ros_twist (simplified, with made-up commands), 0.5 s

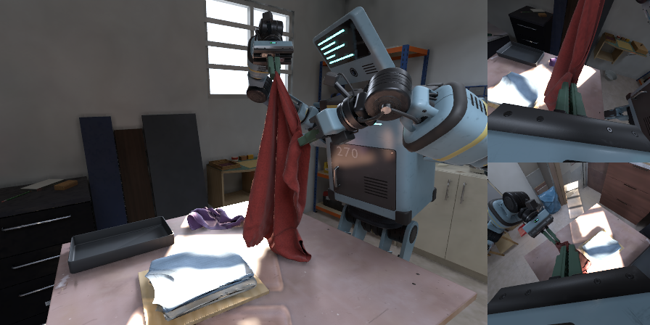R 510 -8 1413, 41 60 -69, 84 -55 2, 3. L 516 112 1246, 4 -88 -48, -100 -5 1, 3. Base. Camera 976 533 1330, -54 -81 -22, -83 56 -2

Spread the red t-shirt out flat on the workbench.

right_twist: {linear: {x: 0.009, y: 0.053, z: 0.021}, angular: {x: 0.12, y: -0.04, z: -0.37}}
right_gripper: {position: 0.005}
left_twist: {linear: {x: 0.012, y: -0.067, z: -0.046}, angular: {x: -0.21, y: 0.00, z: 0.05}}
left_gripper: {position: 0.025}
cmd_vel: {linear: {x: 0.000, y: 0.000}, angular: {z: 0.000}}
